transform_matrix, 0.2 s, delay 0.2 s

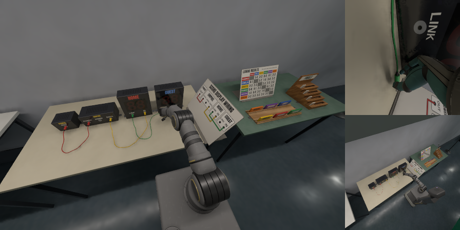R 655 -67 17, -8 -70 -71, 99 -10 0, 15, tips 13 20 105, 13 59 106, 5 36 63. Base. Head -14 49. Camera 16 140 758, 64 -16 -76, -24 -97 0
matrix: 0.072 0.994 -0.076 0.655 0.703 -0.105 -0.703 -0.067 -0.707 -0.003 -0.707 0.017; gripper: 0.015; thumb: 0.013 0.020 0.105; index: 0.013 0.059 0.106; middle: 0.005 0.036 0.063
base: 0.000 0.000 0.000
head: -0.244 0.857

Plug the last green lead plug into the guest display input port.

matrix: 0.072 0.995 -0.076 0.656 0.703 -0.105 -0.703 -0.072 -0.707 -0.002 -0.707 0.011; index: 0.012 0.059 0.105; middle: 0.005 0.036 0.062
head: -0.242 0.856
